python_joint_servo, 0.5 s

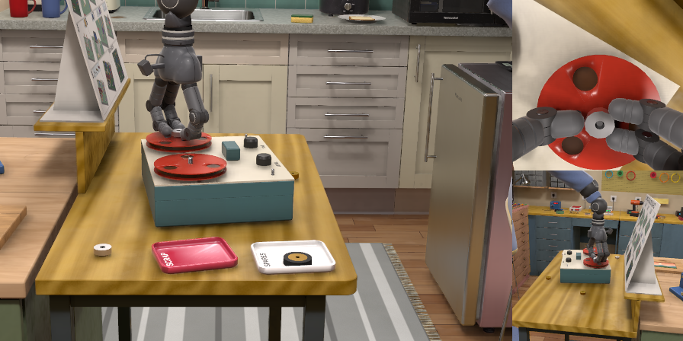R joints 135 13 -141 101 -45 36 -146, 790 -79 99, 0 0 -100, 75 -67 0, 21, tips 0 -24 158, 15 19 160, -15 19 160. Torso joints 549. Base. Camera 355 1443 512, 18 -94 -29, -98 -19 2
arm.servo_j([2.354, 0.226, -2.467, 1.754, -0.783, 0.635, -2.549])
arm.gripper.move(0.021)
arm.move_thumb(0.000, -0.024, 0.158)
arm.move_index(0.015, 0.019, 0.160)
arm.move_middle(-0.015, 0.019, 0.160)
torso.move(0.549)
base.move(0.000, 0.000, 0.000)

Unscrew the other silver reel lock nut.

arm.servo_j([2.257, 0.303, -2.296, 1.721, -1.001, 0.576, -1.611])
arm.gripper.move(0.027)
arm.move_thumb(0.000, -0.026, 0.158)
arm.move_index(0.015, 0.024, 0.160)
arm.move_middle(-0.015, 0.023, 0.159)
